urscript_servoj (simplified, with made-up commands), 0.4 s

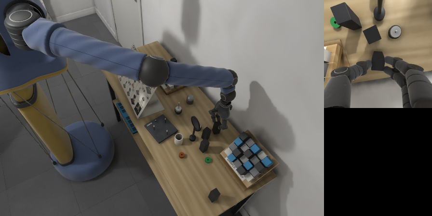R joints 88 47 -122 57 -60 16 22, 869 -656 105, 1 0 -100, 14 99 1, 30, tips 0 -27 176, 15 26 178, -15 26 178. Torso joints 891. Base. Camera 246 -1257 1296, 24 56 -79, 92 -40 0
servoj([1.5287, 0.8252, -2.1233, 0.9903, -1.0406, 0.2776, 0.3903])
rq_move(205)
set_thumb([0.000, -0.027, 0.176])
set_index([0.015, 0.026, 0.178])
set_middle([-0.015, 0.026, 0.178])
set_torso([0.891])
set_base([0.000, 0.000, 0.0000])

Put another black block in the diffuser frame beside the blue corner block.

servoj([1.6031, 0.8471, -2.0865, 1.1538, -1.1198, 0.2098, 0.4559])
rq_move(230)
set_thumb([0.000, -0.003, 0.167])
set_index([0.015, 0.009, 0.172])
set_middle([-0.015, 0.007, 0.172])
